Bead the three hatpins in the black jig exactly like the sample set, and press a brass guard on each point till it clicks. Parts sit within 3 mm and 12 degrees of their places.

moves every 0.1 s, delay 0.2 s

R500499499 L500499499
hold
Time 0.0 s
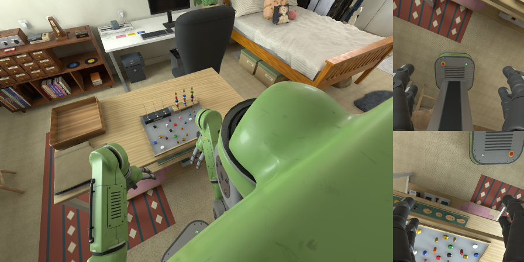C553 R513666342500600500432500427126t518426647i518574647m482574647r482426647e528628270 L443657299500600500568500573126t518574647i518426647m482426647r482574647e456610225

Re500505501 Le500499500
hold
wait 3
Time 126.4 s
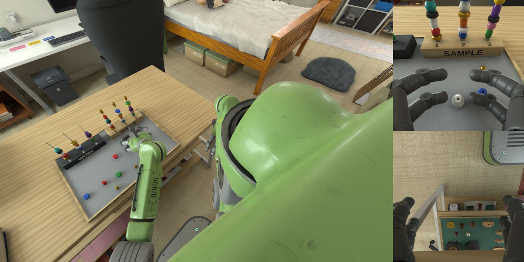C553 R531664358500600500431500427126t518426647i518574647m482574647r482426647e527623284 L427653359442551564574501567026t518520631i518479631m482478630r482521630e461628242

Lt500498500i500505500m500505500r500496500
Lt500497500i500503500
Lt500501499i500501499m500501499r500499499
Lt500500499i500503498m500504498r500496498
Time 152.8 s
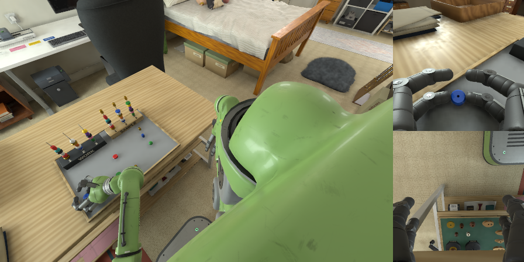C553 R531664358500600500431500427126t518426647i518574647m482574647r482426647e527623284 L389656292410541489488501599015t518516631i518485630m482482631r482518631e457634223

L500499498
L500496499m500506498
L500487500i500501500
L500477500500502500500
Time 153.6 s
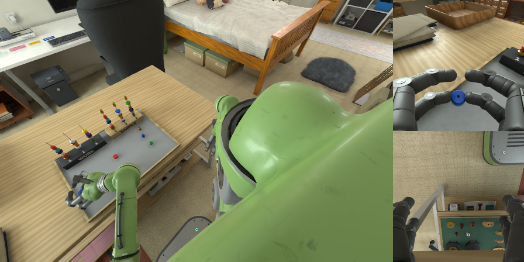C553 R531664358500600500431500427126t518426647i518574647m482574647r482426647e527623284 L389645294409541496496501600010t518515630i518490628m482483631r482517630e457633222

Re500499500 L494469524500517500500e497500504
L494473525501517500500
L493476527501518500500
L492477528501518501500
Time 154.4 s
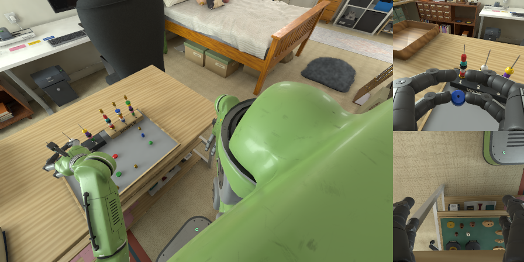C553 R531664358500600500431500427126t518426647i518574647m482574647r482426647e527622284 L383619321420541543548501588010t518515630i518490628m482483631r482517630e452629228

L483488534500515500500
L483492531500512500500
L486497522501508500500
L490500512
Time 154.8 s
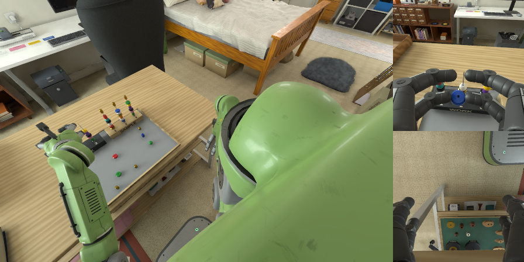C553 R531664358500600500431500427126t518426647i518574647m482574647r482426647e527622284 L377614335430541559565501576010t518515630i518490628m482483631r482517630e447626234

L494501505
hold
hold
hold
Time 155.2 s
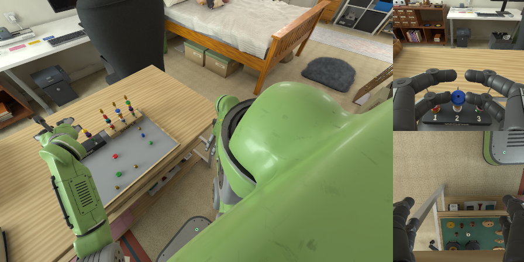C553 R531664358500600500431500427126t518426647i518574647m482574647r482426647e527622284 L373614340433541562568500573010t518515630i518490628m482483631r482517630e444623239

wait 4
L500500498
hold
hold
L496499503
L491500507
L489500508
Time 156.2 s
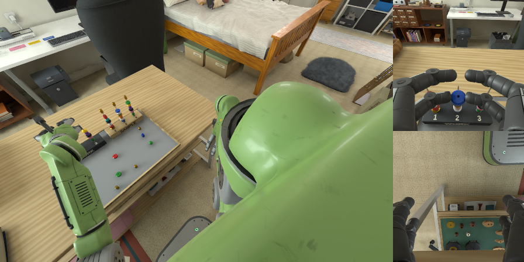C553 R531664358500600500431500427126t518426647i518574647m482574647r482426647e527622284 L373614340433541562568500573010t518515630i518490628m482483631r482517630e444623238

L491501507
L494501504
L497502501
L500501499
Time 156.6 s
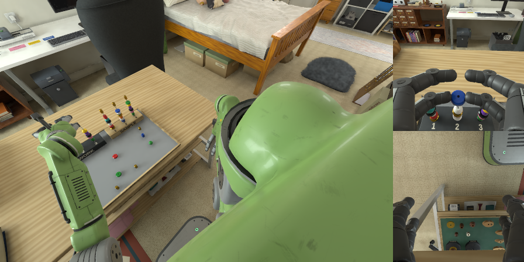C553 R531664358500600500431500427126t518426647i518574647m482574647r482426647e527622284 L369614344433541562568500573010t518515630i518490628m482483631r482517630e441622242

L501502498
L500503499
L500504499
L500508499
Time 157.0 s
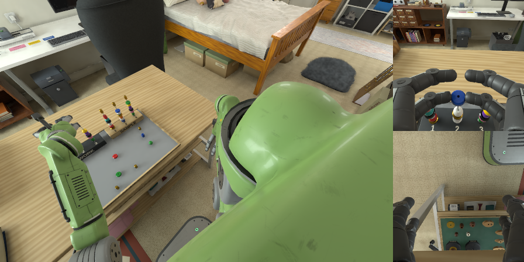C553 R531664358500600500431500427126t518426647i518574647m482574647r482426647e527622284 L369616345433541562568500573010t518515630i518490628m482483631r482517630e441622242

L500514498
L500519498
L500522499
L501517499
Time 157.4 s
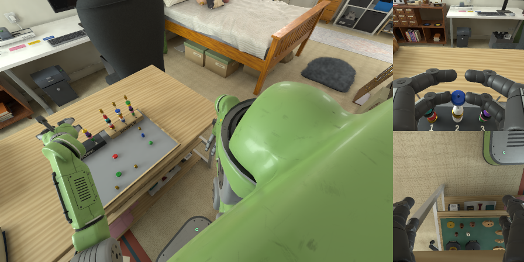C553 R531664358500600500431500427126t518426647i518574647m482574647r482426647e527622284 L369620345433541562568500573010t518515630i518490628m482483631r482517630e442623241

L501510499
L500504498
L500501498
hold
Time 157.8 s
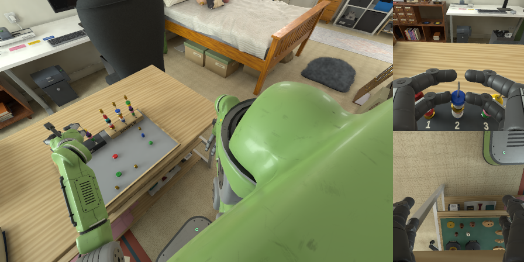C553 R531664358500600500431500427126t518426647i518574647m482574647r482426647e527622284 L369628345433541562568500573010t518515630i518490628m482483631r482517631e442625239

hold
L502499497t500501500i500498500m500504498r500496498
L505499495t500505500i500493501m500499499r500501499
L511499489t500509501i500487502m500493500r500507500
L518500482t500509502i500486502m500490500r500509500
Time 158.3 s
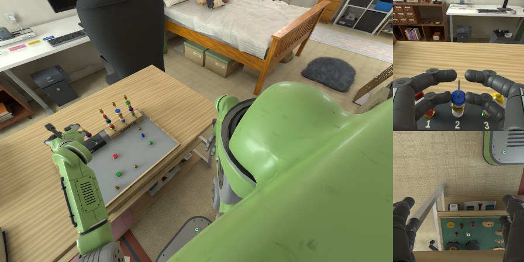C553 R531664358500600500431500427126t518426647i518574647m482574647r482426647e527622284 L369628344433541562568500573010t518515630i518490629m482483631r482517631e443626239

L528503477500501500500t500506501
L536507475500502500500
L540510475500502500500
L541513477500502500500
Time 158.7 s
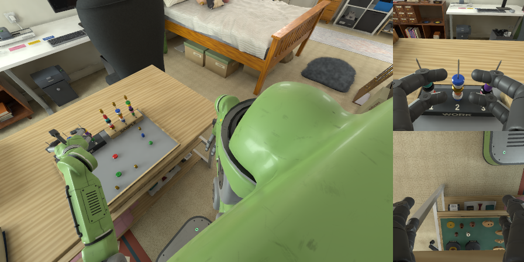C553 R531664358500600500431500427126t518426647i518574647m482574647r482426647e527622284 L377629338434541563569500572033t518525631i518476630m482475630r482524630e448629231

L541515479500502500500
L541517479500503500500
L541520480
L539522481500502500500
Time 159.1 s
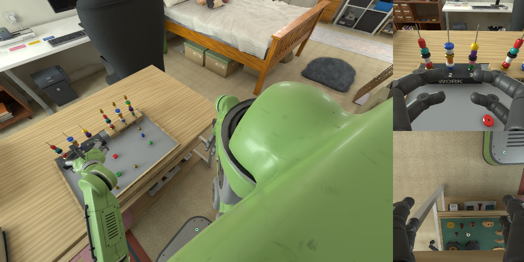C553 R531664358500600500431500427126t518426647i518574647m482574647r482426647e527622284 L395634328436541565571501570036t518526631i518474631m482474630r482526630e456633217

L533522484500502500500
L526521488
L516518493500501500500
L507512497
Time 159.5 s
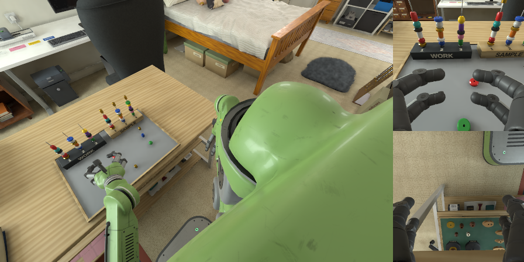C553 R531664358500600500431500427126t518426647i518574647m482574647r482426647e527622285 L411643320438541567574501568036t518526631i518474631m482474630r482526630e459636204

L503507498
hold
hold
hold
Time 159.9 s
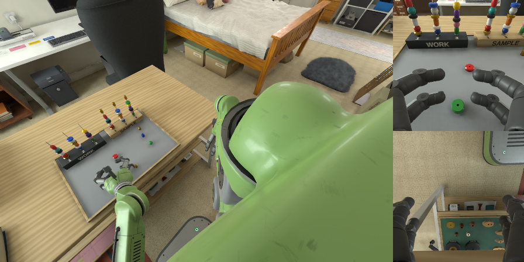C553 R531664358500600500431500427126t518426647i518574647m482574647r482426647e527622284 L416649318439541568574501567036t518526631i518474631m482474630r482526630e460636200

L500508499t500493500i500506500m500505500r500495500
L500516498t500488500i500511500m500511500r500489500
L500516498i500511500m500512500r500489500
L500511499t500500499i500502499m500502499r500498499
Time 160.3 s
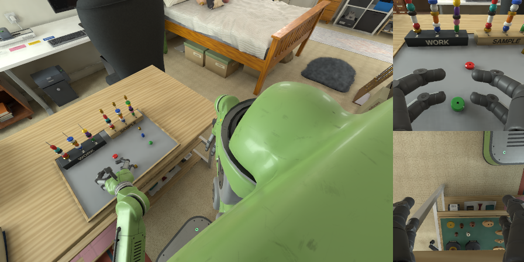C553 R531664358500600500431500427126t518426647i518574647m482574647r482426647e527622284 L416652318439541567574501567030t518522631i518477631m482476630r482524630e459636200

L500506499t500505500i500501500m500501500r500499500
Lt500501500i500502500
Lt500497500m500500501r500500501
Lt500495500
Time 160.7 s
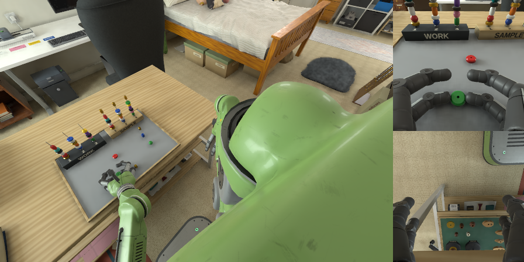C553 R531664358500600500431500427126t518426647i518574647m482574647r482426647e527622284 L416656318439541568574501567021t518519631i518483630m482481630r482518630e459637199

Lt500499499i500502499m500503499r500497499
Lt500500499i500503498m500505498r500495498
Lt500499499i500504498m500506498r500494498
Li500503499
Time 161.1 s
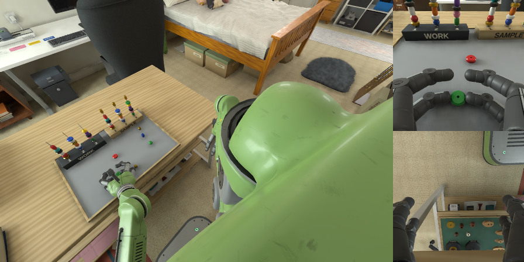C553 R531664358500600500431500427126t518426647i518574647m482574647r482426647e527622285 L416656318439541568574501567014t518516630i518486630m482482631r482518631e459637199

hold
L500499499
L500496499
L499486500
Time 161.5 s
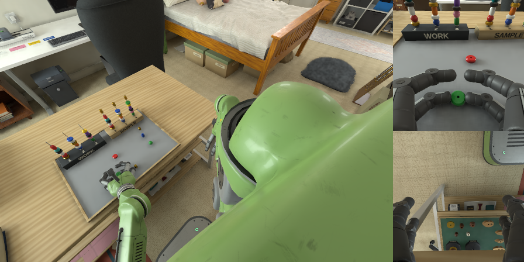C553 R531664358500600500431500427126t518426647i518574647m482574647r482426647e527622284 L416656318439541568574501567009t518514629i518489629m482483630r482518630e459637199

L498473501
L494462505500499500500
L489454511500498500500
L484453517500498500500
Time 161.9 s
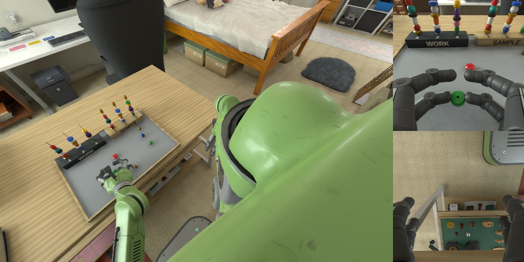C553 R531664358500600500431500427126t518426647i518574647m482574647r482426647e527622284 L415648318439541567574501567009t518514629i518489629m482482631r482517630e460636200

L479455522500498500500
L474461527500498500500
L471465529500497500500
L469470531
